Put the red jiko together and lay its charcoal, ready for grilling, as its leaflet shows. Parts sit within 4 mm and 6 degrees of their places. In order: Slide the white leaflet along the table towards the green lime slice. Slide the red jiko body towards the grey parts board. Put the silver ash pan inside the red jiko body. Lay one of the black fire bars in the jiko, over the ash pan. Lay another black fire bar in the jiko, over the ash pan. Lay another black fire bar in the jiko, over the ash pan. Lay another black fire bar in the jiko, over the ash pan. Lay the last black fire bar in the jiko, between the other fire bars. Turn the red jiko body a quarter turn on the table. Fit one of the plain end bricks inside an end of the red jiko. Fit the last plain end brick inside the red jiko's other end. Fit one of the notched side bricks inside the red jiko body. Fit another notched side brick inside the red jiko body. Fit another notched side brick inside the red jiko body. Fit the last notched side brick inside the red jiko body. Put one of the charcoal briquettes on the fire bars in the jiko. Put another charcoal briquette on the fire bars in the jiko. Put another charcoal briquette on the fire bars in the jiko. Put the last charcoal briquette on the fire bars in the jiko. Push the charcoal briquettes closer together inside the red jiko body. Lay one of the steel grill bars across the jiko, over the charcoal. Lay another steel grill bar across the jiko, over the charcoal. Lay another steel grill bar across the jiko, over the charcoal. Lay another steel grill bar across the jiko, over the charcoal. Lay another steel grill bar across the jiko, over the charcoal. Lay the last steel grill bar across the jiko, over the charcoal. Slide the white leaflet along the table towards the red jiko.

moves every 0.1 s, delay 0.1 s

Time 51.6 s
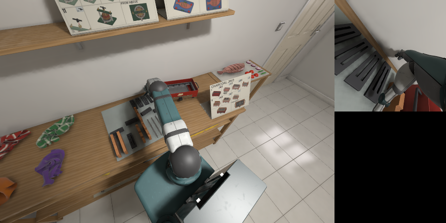C552 R455707461513599511450497586096t513464607i521629607m504630609e488602366 E462553

R501522498500500500500t501504504i500495504m500495504
R501520500m500499500
R500514500t500504502i500495503m500498501
Rt500502501i500499500m500501500
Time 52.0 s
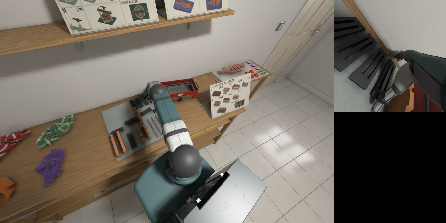C552 R456714460513599510450498586096t515468611i521624612m504624613e488608366 E462553

Rt500503502i500497502m500498502
Rt500499500i500502499m500500501
Rt500501500i500500501m500499500
Rt500503502i500497503m500495504
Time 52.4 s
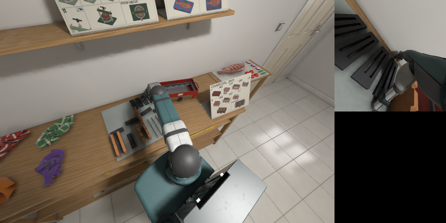C552 R456716461513599511450497586096t515471613i521622613m504624614e488609366 E462553

hold
Rt500502502i500494504m500495504
Rt500501501i500494504m500495504
Rt500502501i500494503m500495503
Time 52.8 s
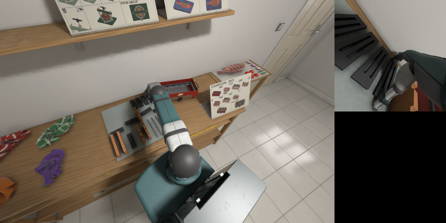C552 R456716461513599511450497586096t515473615i521617617m504618618e488609366 E462553

Rt500503502i500500499m500494503
Rt500503502i500501499m500496502
Rt500505502i500495502m500497500
Rt500511504i500490505m500495501
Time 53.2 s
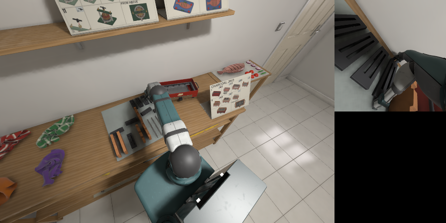C552 R455715461513599511450497586096t515475616i521617617m504615621e488609366 E462553

Rt501515505i500487505m500492501
hold
Rt500515505i500486505m500491502
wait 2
R500501500
R500500500
R500499500
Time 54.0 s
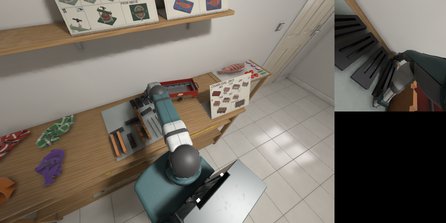C552 R455715461513599511450497586096t515478617i521615619m504614621e488609366 E462553

R500496500
R501486500
R501473500
R500456501
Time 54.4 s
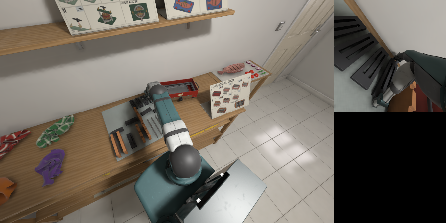C552 R456714460513599511450498586096t516478617i521615619m504614621e488607366 E462553

R501444500
R505436501t498514505m500490503
R513438503500501499500
R531455507501503499500
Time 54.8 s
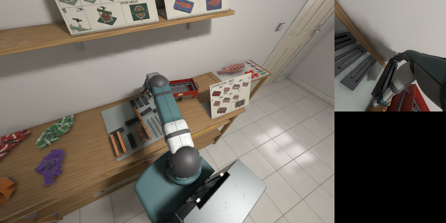C552 R456693460513598511450497586096t516478617i521614619m504614621e489589364 E462553

R550476511501505498500
R562492514501507498500
R566499515501507498500
R566502515501507497500
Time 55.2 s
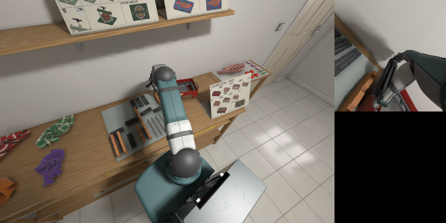C552 R473681464516598512455497589096t515477617i521614619m504614622e497580363 E462553

R566503514501507497500
R566502515501506497500
R566503514501506497500
R567503514502506497500
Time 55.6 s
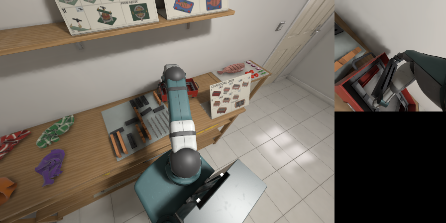C552 R500682470521597511464497593096t515477617i521614619m504614622e508582365 E462553

R566502514502507497500
R566502514501506497500
R566502514501506497500i499489504
R565503514501506497500
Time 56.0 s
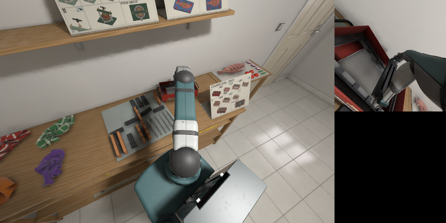C552 R526684476526596510473497596096t515477617i521614619m504614622e519589367 E462553

R560505513501505497500
R542514509501503497500
R522521504
R508516501
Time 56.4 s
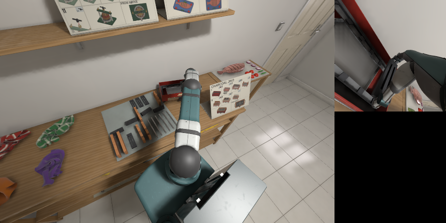C552 R549687481530595509479497598096t515477617i521614620m504614622e529603368 E462553

hold
R501499500501500500500
hold
R499501500
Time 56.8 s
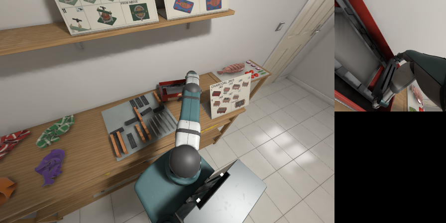C552 R552691482531595509480497598096t515477617i521614620m504614622e530607369 E462553

R498508500
R498515500
R499516500
R499511501
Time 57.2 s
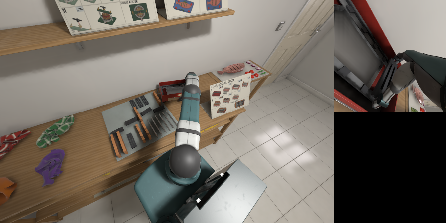C552 R551695482531595510480497598096t515477617i521614620m504614622e530611369 E462553

R500505500
hold
hold
hold
